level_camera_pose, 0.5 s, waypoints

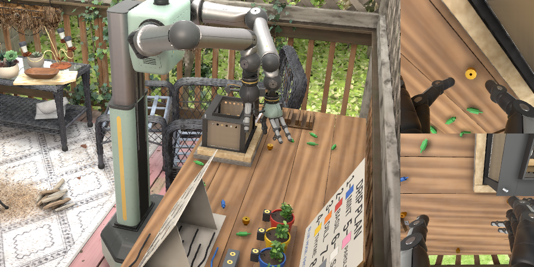R 201 881 1769, 4 100 0, 20 -1 98, 126, tips 0 -75 145, 23 73 146, 0 73 146, -23 73 147. L 315 1032 1933, 4 100 -7, -48 8 87, 50, tips 0 39 145, 23 -103 129, 0 -29 147, -23 -103 129. Base. Camera 1113, 1 47 88, 100 -2 0
R550720692504600500520499598126t500500500i500500500m500500500r500500500 L579758733504600493452508587050t500500500i500500500m500500500r500500500 B500500500

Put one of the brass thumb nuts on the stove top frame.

R557720668506600500576496565126t500500499m500500501 L579758733504600493452508587038t500491500i500501500m500503500r500500499
